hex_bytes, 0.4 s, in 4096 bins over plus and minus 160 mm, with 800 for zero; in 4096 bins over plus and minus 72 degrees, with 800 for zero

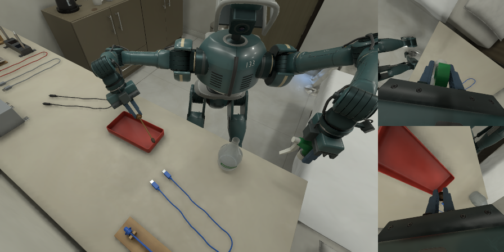R -191 574 526, 40 90 -16, 82 -27 50, 11. L 365 488 300, 1 100 1, -23 1 -97, 33. Base. Camera 704, 2 77 63, 100 -3 0

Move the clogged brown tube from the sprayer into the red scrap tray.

9EA66682F85D88764AF17800800800800800800FF2800800800
